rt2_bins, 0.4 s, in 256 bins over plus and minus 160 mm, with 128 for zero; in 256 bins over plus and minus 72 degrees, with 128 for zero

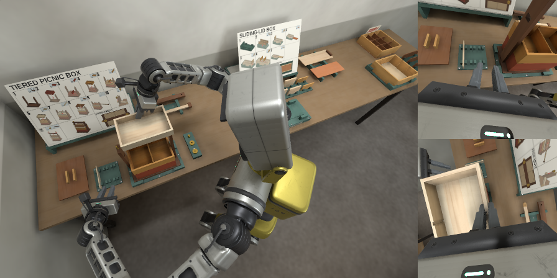R 530 -12 316, 30 34 -89, 76 -65 1, 7. L 538 260 126, 47 -67 -57, -82 -58 0, 22. Base. Camera 122 300 958, 16 -46 -87, -90 -43 6

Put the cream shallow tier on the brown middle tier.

0 129 143 121 128 128 128 255 128 128 128 128 128 128 204 128 128 128
